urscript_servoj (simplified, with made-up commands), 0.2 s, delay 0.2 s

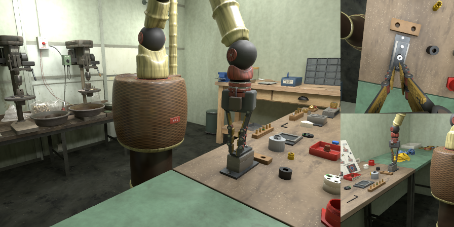R joints 10 28 37 85 0 29 61, 596 -100 907, 0 0 -100, 95 32 0, 14. Torso joints 341. Base. Camera 963 -682 1174, -74 63 -23, 65 76 -1
servoj([0.1748, 0.4923, 0.6463, 1.4823, -0.0022, 0.5107, 1.0728])
rq_move(228)
set_torso([0.341])
set_base([0.000, 0.000, 0.0000])

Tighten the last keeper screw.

servoj([0.1749, 0.4922, 0.6472, 1.4830, 0.0019, 0.5107, 1.0441])
rq_move(242)
set_base([0.000, 0.000, -0.0002])
